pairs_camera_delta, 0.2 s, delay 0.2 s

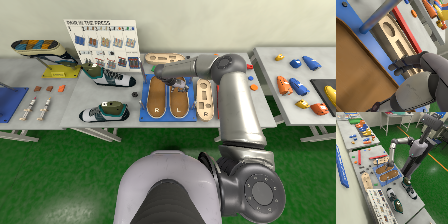R 68 -130 691, 1 42 91, 100 -7 2, 69, tips 12 -1 106, 19 80 106, 5 81 105, -9 33 55. Base. Head 0 66. Camera 1443, 0 -41 -91

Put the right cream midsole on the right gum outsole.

position x=+24 y=-12 z=-40 rotation rx=+0.0 ry=-10.9 rz=-25.2 grip=-9 thumb thumb_x=+0 thumb_y=+3 thumb_z=+0 index index_x=+0 index_y=-3 index_z=+0 middle middle_x=+0 middle_y=-4 middle_z=+0 ring ring_x=+0 ring_y=+0 ring_z=+0 | base forward=+0 left=+0 turn_left=+0.0 | head pan=+0.1 tilt=-0.1
